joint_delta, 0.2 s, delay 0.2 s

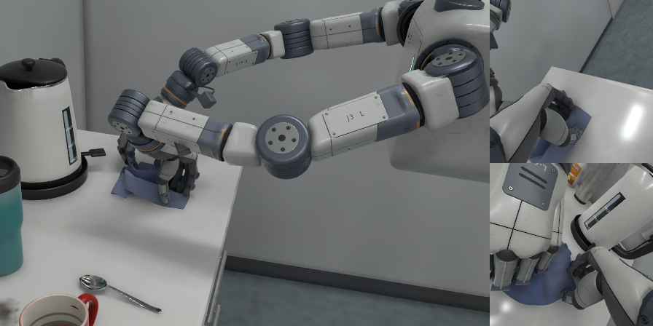R joints 68 16 -80 68 -125 50 -156, 568 15 18, 0 1 -100, 85 53 1, 32, tips 15 24 124, 21 70 126, 4 71 125, -12 71 122, -27 73 109. L joints 61 17 -46 44 82 -100 -102, 486 111 15, 1 0 -100, 52 85 1, 32, tips 15 -23 124, 21 -70 125, 4 -71 125, -12 -71 122, -27 -73 109. Torso joints 642. Camera 310 1036 628, 5 -87 -49, -99 -12 11

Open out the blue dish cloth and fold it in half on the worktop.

R498498499496500497498501t500500500i500500500m500500500r500500500l500500500 L500497499493498502495490t500492499i500503500m500502500r500505500l500505500
